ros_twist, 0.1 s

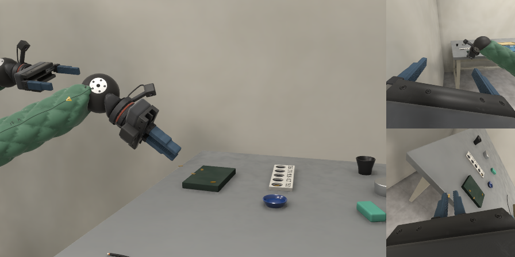R 667 -389 850, 50 -62 -60, -7 -72 69, 14. L 573 40 988, 54 -84 -7, -82 -51 -26, 110. Camera 206 -1166 1093, 54 81 -21, 83 -56 -3

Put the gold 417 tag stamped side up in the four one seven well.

right_twist: {linear: {x: -0.009, y: 0.019, z: -0.019}, angular: {x: -0.66, y: 0.10, z: 0.10}}
right_gripper: {position: 0.014}
left_twist: {linear: {x: 0.000, y: -0.001, z: 0.000}, angular: {x: 0.00, y: 0.00, z: 0.00}}
left_gripper: {position: 0.110}
